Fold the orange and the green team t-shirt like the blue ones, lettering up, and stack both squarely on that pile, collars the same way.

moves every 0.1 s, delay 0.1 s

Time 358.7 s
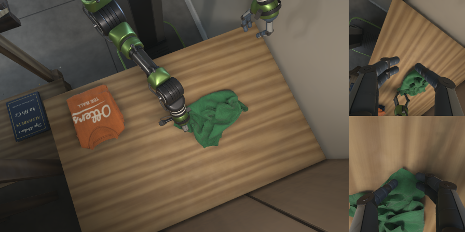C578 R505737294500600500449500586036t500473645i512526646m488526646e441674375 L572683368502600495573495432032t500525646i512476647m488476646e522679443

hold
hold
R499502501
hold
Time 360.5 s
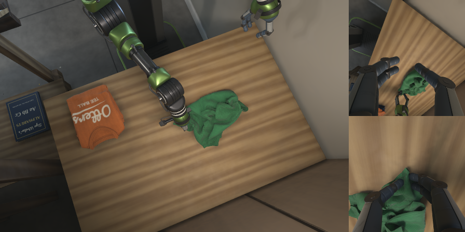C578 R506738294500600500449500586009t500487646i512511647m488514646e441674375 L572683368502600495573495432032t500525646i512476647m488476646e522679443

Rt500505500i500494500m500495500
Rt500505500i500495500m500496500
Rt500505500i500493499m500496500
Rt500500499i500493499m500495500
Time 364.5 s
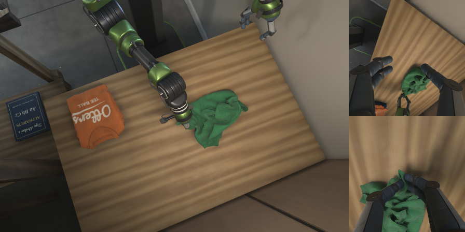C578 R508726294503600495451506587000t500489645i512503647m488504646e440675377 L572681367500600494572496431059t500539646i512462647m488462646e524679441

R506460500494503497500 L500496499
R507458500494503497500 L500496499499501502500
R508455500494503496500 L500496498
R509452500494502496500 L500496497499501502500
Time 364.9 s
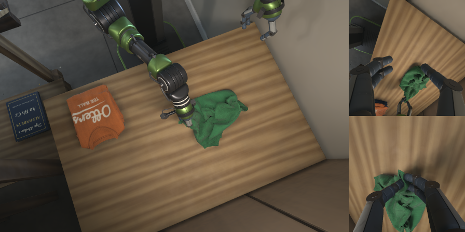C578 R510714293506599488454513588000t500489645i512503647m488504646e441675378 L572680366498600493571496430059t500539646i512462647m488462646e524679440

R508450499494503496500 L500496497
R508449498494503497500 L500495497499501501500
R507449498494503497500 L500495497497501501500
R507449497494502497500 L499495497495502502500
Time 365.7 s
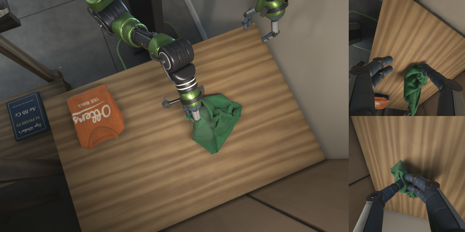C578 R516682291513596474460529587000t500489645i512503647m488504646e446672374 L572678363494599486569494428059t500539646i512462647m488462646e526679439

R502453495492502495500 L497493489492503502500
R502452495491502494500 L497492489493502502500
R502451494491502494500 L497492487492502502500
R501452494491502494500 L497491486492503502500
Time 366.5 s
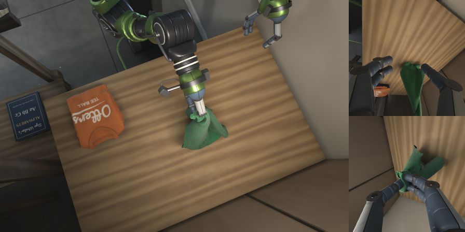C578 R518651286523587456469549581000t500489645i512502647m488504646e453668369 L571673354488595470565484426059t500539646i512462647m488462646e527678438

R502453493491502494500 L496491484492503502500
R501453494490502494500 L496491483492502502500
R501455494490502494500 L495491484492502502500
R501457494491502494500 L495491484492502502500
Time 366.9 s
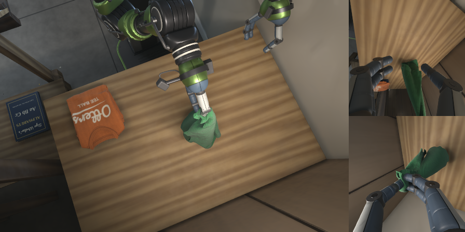C578 R519636284527580447474559576000t500489645i512502647m488504646e457666366 L570670349485591462563479425059t500539646i512462647m488462646e528678436

R500459494491502494500 L495492485492503502500
R500460494491502494500 L496492485492503502500
R500462495491502495500 L496493485493503502500
R500461494492502495500 L497493486493503502500
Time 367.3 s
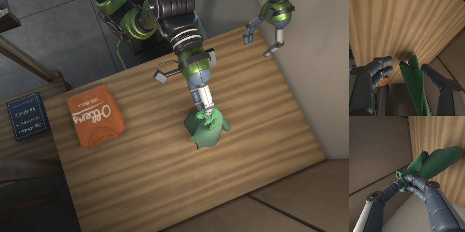C578 R519623281531573439480568571000t500489645i512502647m488504646e460663363 L569668343482588455562474425059t500539646i512462647m488462646e529678435

R499462494493501495500 L496493487492503502500
R499461493493501495500 L497494488492503502500
R498462493493501495500 L497494490492502502500
R498463494492501495500 L497495491492502502500
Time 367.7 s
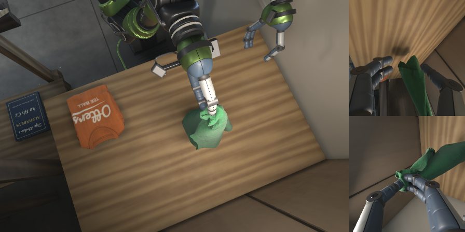C578 R520611279533566433485574565000t500489645i512502647m488504646e464659359 L568666338478583449560470426059t500539646i512462647m488462646e529678435

R497467495492501496500 L497496493492502502500
R497471495493501496500 L498497494492503502500
R497478496493501496500 L498498496492503502500
R498484498493501495500 L499498498493503502500
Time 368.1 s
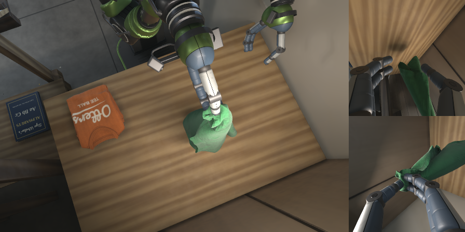C578 R519600277536559427489580559000t500489645i512502647m488504646e466656357 L567665336475578443558465427059t500539646i512462647m488462646e528678437

hold
R498496501497500498500 L499498500497501501500
hold
hold
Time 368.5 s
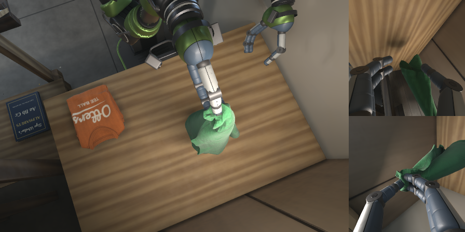C578 R519597276537554424492583555000t500489645i512502647m488504646e465657358 L567664335473574439557462428059t500539646i512462647m488462646e528678438

hold
hold
R499499501
hold
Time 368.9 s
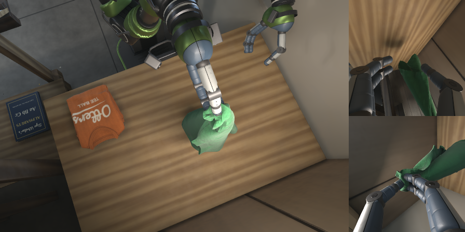C578 R519598276537554424492583555000t500489645i512502647m488504646e465657358 L567664335473574439558462428059t500539646i512462647m488462646e528678438

hold
hold
hold
hold
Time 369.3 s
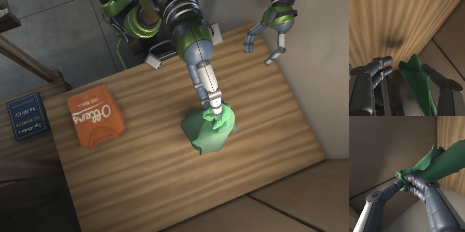C578 R519597276537554424492583555000t500489645i512502647m488504646e465657358 L567664335473574439558462428059t500539646i512462647m488462646e528678438

hold
hold
hold
hold
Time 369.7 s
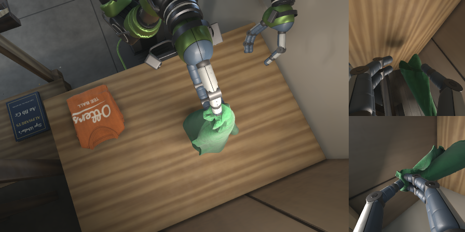C578 R519597276537554424492583555000t500489645i512502647m488504646e465657358 L567664335473574439558462428059t500539646i512462647m488462646e528678438

hold
hold
hold
hold
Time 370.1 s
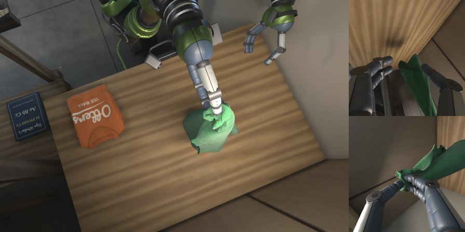C578 R519597276537554424492583555000t500489645i512502647m488504646e465657358 L567664335473574439558462428059t500539646i512462647m488462646e528678438

hold
hold
hold
hold
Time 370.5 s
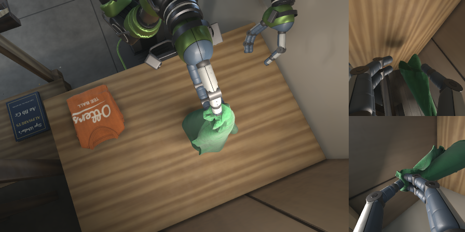C578 R519597276537554424492583555000t500489645i512502647m488504646e465657358 L567664335473574439558462428059t500539646i512462647m488462646e528678438

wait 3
R497505485501500500500 L499500501501499499500t500496500i500504500m500504500
R496511470501500501500 L500500501t500488500i500512500m500512500
R495517459502500501500 L500500500502499499500t500488500i500512500m500512500
R494519457502499502500 L500499499502499499500t500496499i500503500m500503500
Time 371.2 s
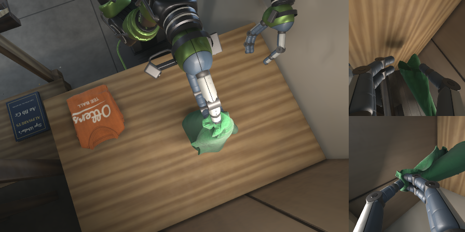C578 R519600269536555425491582556000t500489645i512502647m488504646e463656355 L567664335474575439558462428042t500530646i512471647m488471647e528678438

R494520460 L500499499502499498500t500489497i500509498m500509498
R494520463502499502500 L501499500502499498500t500496499i500503499m500502499
R494520468 L501500501502499498500t500489497i500509498m500508498
R495519472502500502500 L501500501502499499500t500503501i500499501m500498501
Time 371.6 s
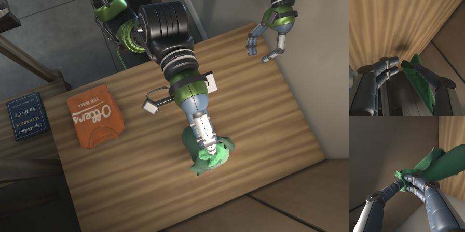C578 R517607256536558427489581558000t500489645i512502647m488504646e460655350 L568664335476577441558463428029t500522644i512476646m488476645e528678436

R495520477502500502500 L501500501502498499500m500499501
R496520481503500502500 L501500500502498499500i500497501
R497521487 L501500499502498498500t500502501
R498521492502499501500
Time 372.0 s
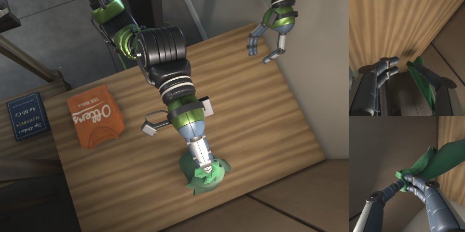C578 R516614249535560428487579560000t500489645i512502647m488504646e458655349 L569665334478579442559464428033t500526645i512475646m488475646e529678436

R498521496502499502500 L501500499502499498500
R498521500503499502500 L500500500502499499500
R497521503503499502500 L500501499502499499500
R497521505503499502500 L500501499502499499500
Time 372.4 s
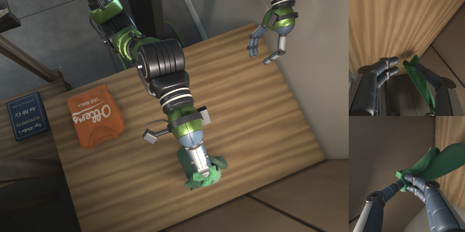C578 R516621248534563430485577562000t500489645i512502647m488504646e456657350 L569665334480580444559464428034t500526645i512475646m488475646e529678435

R496522506503499503500 L500501498503498498500
R496522507504499503500 L500501498504498498500
R496522510504499503500 L500502498504498498500
R496523513504499503500 L500503498504498499500
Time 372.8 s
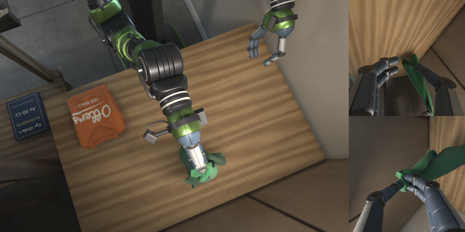C578 R515629250533567433482574565000t500489645i512502647m488504646e454660352 L569666333482583446560466428034t500526645i512475646m488475646e530678433

R497523519503498504500 L500503497505498499500
R497522524503498504500 L501504497505498499500
R497523529504498504500 L501505496505498499500
R497523532504498504500 L501506496505498499500
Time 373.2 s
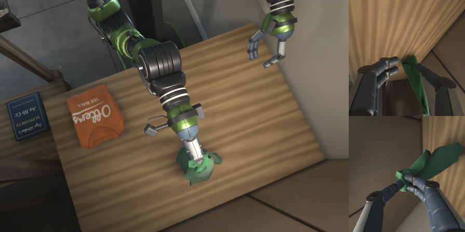C578 R514636256531571436477571567000t500489645i512502647m488504646e452664358 L570667332484585451561469427034t500526645i512475646m488475646e531677431

R498524535504498504500 L501506496505498498500
R498524537504497504500 L500507496505498498500
R497524537504498504500 L501508495504498498500
R497524536504498504500 L501508495504498499500
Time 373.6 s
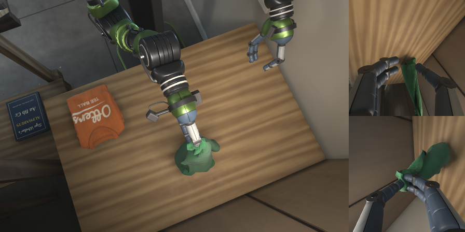C578 R513644268530575440472567569000t500489645i512502647m488504646e449668365 L570670330487588455562472427034t500526645i512475646m488475646e531676429

R496525535503498504500 L501509495504498499500
R497526535503497504500 L501509495505498499500
R497527535503497504500 L501510495505498499500
R496527535504498503500 L501509494505498499500
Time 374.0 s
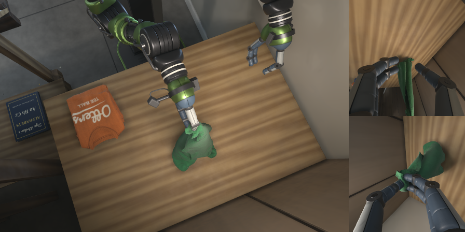C578 R512653279528578444468563571000t500489645i512502647m488504646e444673373 L571673329488591459564476427034t500526645i512475646m488475646e531676426

R496527536504498503500 L501510494505498498500
R496528536504498503500 L500510494505498498500
R497528537503498503500 L500510495505498498500
R496528537503498503500 L501510495504498499500
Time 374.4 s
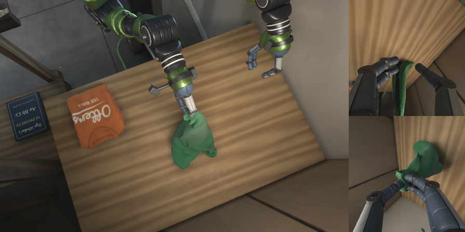C578 R511662290526581447464559572000t500489645i512502647m488504646e439676382 L572677327491593464565479427034t500526645i512475646m488475646e532675424

R496528538504498503500 L501510495504498499500
R496529537504497504500 L501510495504498499500
R497529537504497504500 L501510494505498499500
R497529536504497504500 L501510495505498499500
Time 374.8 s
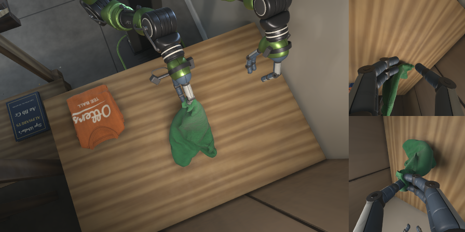C578 R510672302524584451460554574000t500489645i512502647m488504646e432678390 L572680325492595469566481428034t500526645i512475646m488475646e532675422

R496528535503498503500 L501510495505498499500
R496528535504498503500 L500509495505498498500
R496528535503498503500 L500508495505498498500
R497529536504498503500 L500508495504498498500
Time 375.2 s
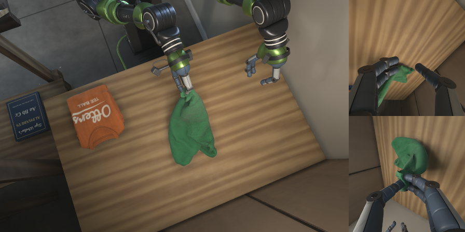C578 R509681313522586455456550575000t500489645i512502647m488504646e425679396 L573684323494596474568485428034t500526645i512475646m488475646e532674419

R497531537504498503500 L501508496504498499500
R497532538504498503500 L501507496504498499500
R497533539504498502500 L501506497505498499500
R496533539503498502500 L500506497505498499500
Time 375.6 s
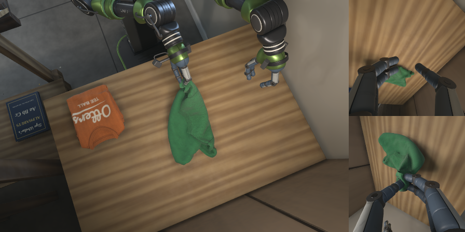C578 R508691325520589459453546576000t500489645i512502647m488504646e418679401 L573686322496598479569488429034t500526645i512475646m488475646e533673417

R496532537503498502500 L500505497505498498500
R497531535503498503500 L500505497505498499500
R497528532504498503500 L500504498505498498500
R498524528504498503500 L500503498505498499500
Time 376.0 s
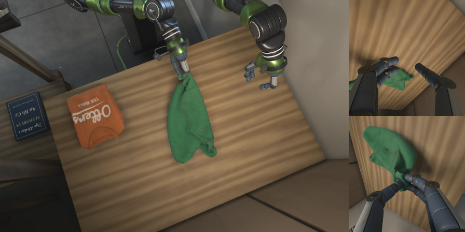C578 R507702337518591462450542576000t500489645i512502647m488504646e410679403 L574688321498599485571491430034t500526645i512475646m488475646e533672414

R498519522504498502500 L499502499504498499500
R498514517504498502500 L499501500504499499500
R498510512 L499500500503499499500
R499505508
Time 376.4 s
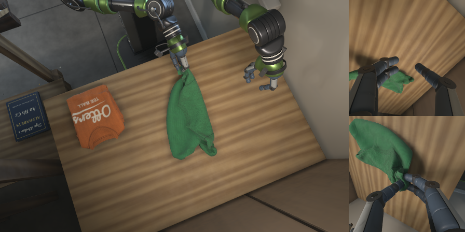C578 R507707343517593466448537576000t500489645i512502647m488504646e408679403 L573689320499599489572493431034t500526645i512475646m488475646e533671412

R499503505
hold
hold
hold
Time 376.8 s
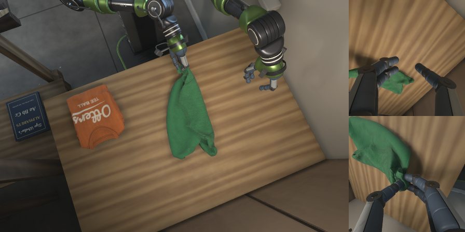C578 R507708344517593467447537577000t500489645i512502647m488504646e407679403 L574689320499599490572493431034t500526645i512475646m488475646e533671411

hold
R500489499498500500500 L497501505498501502500t500505500i500495500m500495500
R500479497497500499500 L494503509496501504500t500513500i500487500m500487500
R501470495496500499500 L492504512494501505500
R501468494496500498500 L491504513494501506500
R501467493496501498500 L491504513494501506500
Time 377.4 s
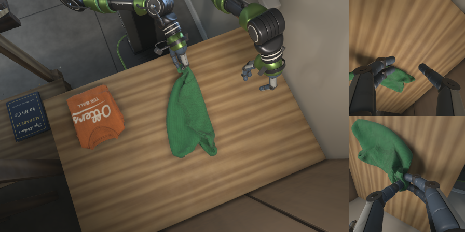C578 R507702343518592464448540575000t500489645i512502647m488504646e409679403 L572690322495599486572493430055t500537645i512464647m488465646e532673416

R500468492496501498500 L491504512494502507500
R500468491496501499500 L491504511493502506500
R500469491496500499500 L492504511493502506500
R501469491496500498500 L492504511493501506500
